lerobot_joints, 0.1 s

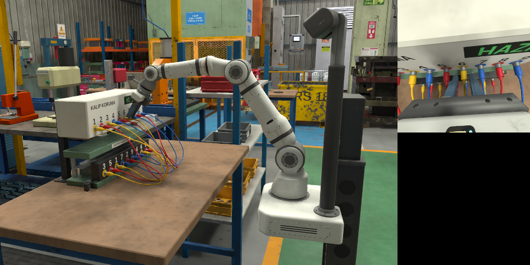R joints 2 28 69 0 50 2, 771 -29 1113, 54 -3 -84, -6 -100 -1, 26. Torso joints 402. Base. Camera 54 1419 1381, 26 -94 -22, -96 -26 -1
{"j1.pos": 2.2, "j2.pos": 27.6, "j3.pos": 69.5, "j4.pos": -0.5, "j5.pos": 50.0, "j6.pos": 1.7, "grip.pos": 23, "t1.pos": 401.8, "forward.pos": 0.0, "left.pos": 0.0, "turn_left.pos": 0.0}

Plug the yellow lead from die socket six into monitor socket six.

{"j1.pos": 1.9, "j2.pos": 24.0, "j3.pos": 70.5, "j4.pos": -1.0, "j5.pos": 53.2, "j6.pos": 2.1, "grip.pos": 60, "t1.pos": 401.8, "forward.pos": 0.2, "left.pos": 0.0, "turn_left.pos": 0.0}
